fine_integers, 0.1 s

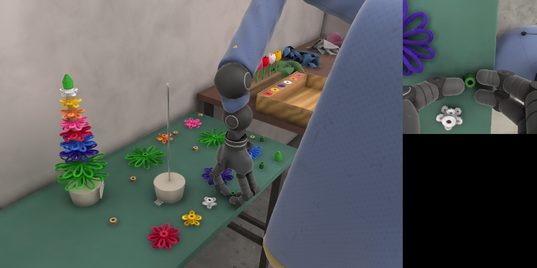R 446 -43 9, -1 -1 -100, -99 -14 1, 14, tips 0 -19 159, 15 18 160, -15 18 160. Camera -119 553 674, 67 -56 -49, -63 -78 3
44616,-4259,869,23654,-20504,-28,1422,0,-1887,15851,1517,1786,16007,-1517,1784,15997

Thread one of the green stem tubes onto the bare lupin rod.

44653,-4248,900,23642,-20507,-36,729,0,-1587,15851,1517,1286,16007,-1517,1284,15997
